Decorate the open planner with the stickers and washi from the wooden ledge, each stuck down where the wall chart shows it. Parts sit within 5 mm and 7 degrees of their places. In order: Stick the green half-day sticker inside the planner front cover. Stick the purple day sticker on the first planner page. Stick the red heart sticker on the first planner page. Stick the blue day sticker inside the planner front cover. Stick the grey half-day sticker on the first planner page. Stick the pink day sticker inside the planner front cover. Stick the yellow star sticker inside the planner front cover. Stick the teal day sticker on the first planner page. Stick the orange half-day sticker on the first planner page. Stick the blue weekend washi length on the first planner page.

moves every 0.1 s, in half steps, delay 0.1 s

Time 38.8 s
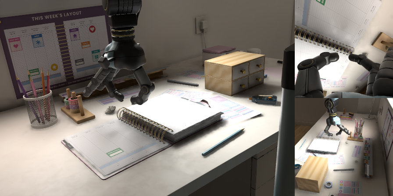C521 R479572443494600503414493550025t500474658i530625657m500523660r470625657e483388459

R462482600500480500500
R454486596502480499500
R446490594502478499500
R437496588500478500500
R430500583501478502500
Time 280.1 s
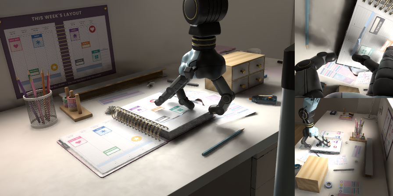C521 R531583432495600503418494558042t500467658i530623659m500532660r470623659e514407471

R500500500500504500500m500498500
R499502498500508500500
R501502497500512500500m500499500
R501502497500514500500
R498500497500516500500
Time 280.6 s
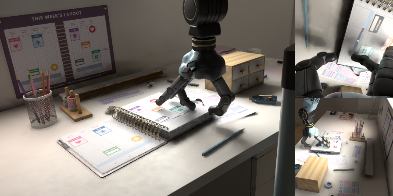C521 R531583432496600504423494564039t500467658i530623659m500530660r470623659e516408472

R498500497500516500500
R498500497500514500500
R498500497500514500500
R498500497500514500500
R499500498500512500500
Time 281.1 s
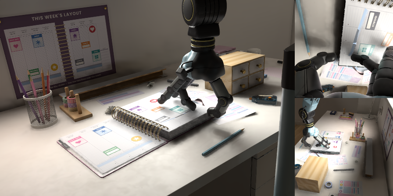C521 R531583431496600504434495575039t500467658i530623659m500530660r470623659e518408472

R497500499500510500500m500501500
R497500499500508500500
hold
hold
hold
R501494497500498500500
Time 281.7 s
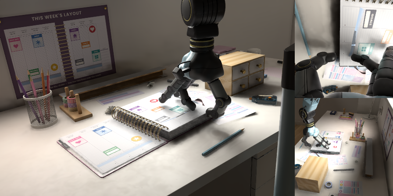C521 R530583431497600504437495578040t500467658i530623659m500531660r470623659e519408472

R504488495500496500500t500499500m500502500
R503480493500494500500t500498500m500503500
R503476493499494498500t500499500m500502500
R506476494499494498500t500496501m500504501
R507480493499494498500t500499500m500502500
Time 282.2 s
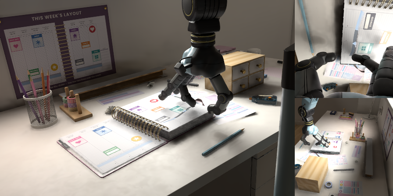C521 R531579429497600504434495575044t500466658i530623659m500533660r470623659e518403472

R509486492497494499500t500495503m500506503
R507490493497494499500m500505503
R508494495500494500500t500495507m500509509
R507498496500494500500t500498504m500503504
R507500496499494498500t500496506m500505507
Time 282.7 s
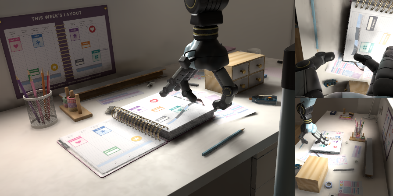C521 R533576428497600503430496571058t500460663i530623658m500542667r470623659e518402471

R507500496499494498500t500498504m500499502
R507500496499494498500t500496505m500503507
R508500497t500499500m500499502
R508500497500494500500t500497504m500503507
R508498497500494500500t500499501m500500503
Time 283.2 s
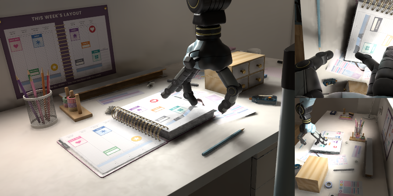C521 R535576427498600502426497568065t500456669i530623658m500545673r470623659e517402471

R507498496t500496506m500504507
R504500495t500499502m500500503
R504502495t500496504m500503504
R504500495
R506500494t500494502m500505501
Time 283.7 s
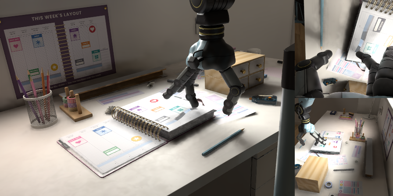C521 R537576426498600502425497566076t500450675i530623658m500550681r470623659e518403471

R506500494t500497501m500503500
R507500496t500495501m500506499
R507500496t500494500m500507498
R506502494t500491500m500510498
R504502495t500494500m500507498
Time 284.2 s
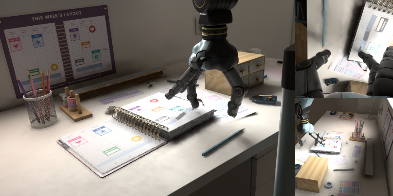C521 R538576424498600502425497566092t500443676i530623658m500559679r470623659e519404472

R505500497t500492500m500505499e508500502
R505500497t500495500m500500499e508500502
R504500495t500493500m500502500e507498503
R502500496t500497500m500499500
Rt500495500m500503500
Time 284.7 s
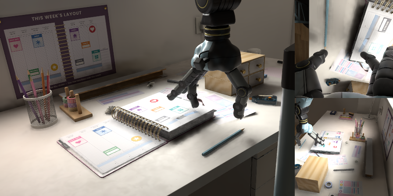C521 R539576423498600502425497566104t500436676i530623658m500564678r470623659e520404472

R502500499t500496500
hold
hold
Rm500501500
hold
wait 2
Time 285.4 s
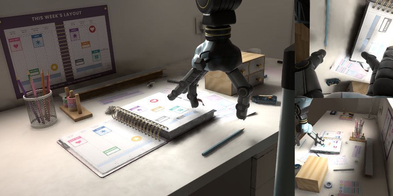C521 R539576423498600502425497566111t500432676i530623658m500566678r470623659e521404472

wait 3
R497500502t500504500i500501499m500497500r500502498
R493500504499502498500t500508500m500494500
R490500506499504498500t500511500m500491500
R490500506t500510500i500502498m500489500r500502498
R490500506500502500500t500507500m500489500
R490500506500504500500t500505500m500488500
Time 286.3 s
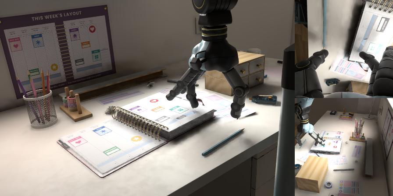C521 R537576425499600501426498568089t500442676i530622659m500554678r470622659e518403472

R490500506t500505500m500488495
R492500505500502500500t500506500m500488489
R492498505500502500500t500508499m500489485
R492498505500504500500t500509494m500490486
R492500505500504500500t500511489m500490492
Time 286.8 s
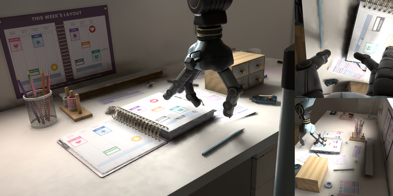C521 R535576426499600501428498569064t500449676i530622660m500537666r470622660e517402471

R492500505500504500500t500511485m500490497
R490500506t500511486m500490499
R490500506500502500500t500509491m500490500
R490500506500504500500t500507496m500494500
R490500506t500505499m500495500
